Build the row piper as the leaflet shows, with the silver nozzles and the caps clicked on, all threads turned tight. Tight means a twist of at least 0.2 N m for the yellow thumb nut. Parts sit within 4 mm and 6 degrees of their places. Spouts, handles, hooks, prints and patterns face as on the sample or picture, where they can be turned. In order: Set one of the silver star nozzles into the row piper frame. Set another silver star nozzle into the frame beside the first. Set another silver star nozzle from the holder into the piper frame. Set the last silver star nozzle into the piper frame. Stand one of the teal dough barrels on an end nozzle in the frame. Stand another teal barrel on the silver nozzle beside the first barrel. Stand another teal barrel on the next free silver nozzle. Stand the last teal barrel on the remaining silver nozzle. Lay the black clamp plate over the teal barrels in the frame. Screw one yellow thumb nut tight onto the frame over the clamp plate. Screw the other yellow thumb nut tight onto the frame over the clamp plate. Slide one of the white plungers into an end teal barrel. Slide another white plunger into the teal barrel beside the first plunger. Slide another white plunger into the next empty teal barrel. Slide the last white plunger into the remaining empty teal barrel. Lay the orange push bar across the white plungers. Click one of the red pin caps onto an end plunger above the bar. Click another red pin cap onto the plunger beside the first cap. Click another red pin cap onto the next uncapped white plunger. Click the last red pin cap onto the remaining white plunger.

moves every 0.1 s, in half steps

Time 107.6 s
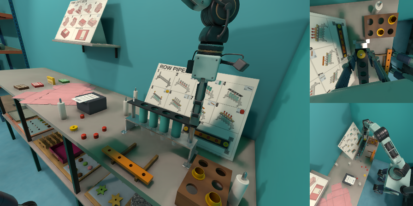C522 R537549346500600500471500404038e457441336

R500500500500390500500
R498500499497392501500
R500500500498392499500
R500500500500392500500
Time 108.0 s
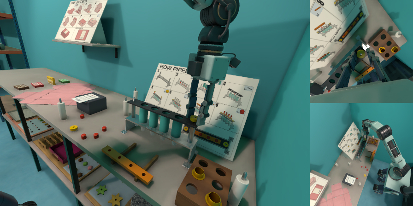C522 R537549346500600500551499414038e459439330

R501500498500392500500
R500500500500392500500
R500500500499392502500
R500500500499392502500
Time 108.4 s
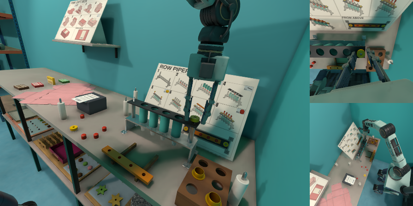C522 R537548346500600500598500479038e461439324

R500502500500392500500
R498502499500392500500
R498500499500392500500e506498481
R500500500500392500500
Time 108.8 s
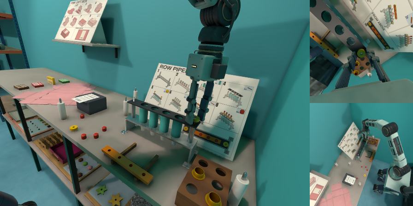C522 R537549346500600500582500558038e463438318

R500500500500392500500
R501500498500394500500
R500500500500406500500
R500500500500428500479
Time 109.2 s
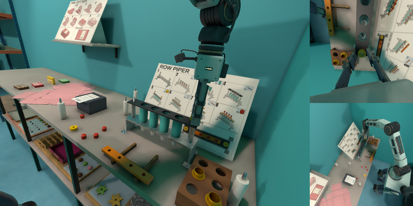C522 R537549346500600500517500599038e465439313

R500500500500488500500
R500500500500548500500
R501500498500586500500
R502500496500604500500
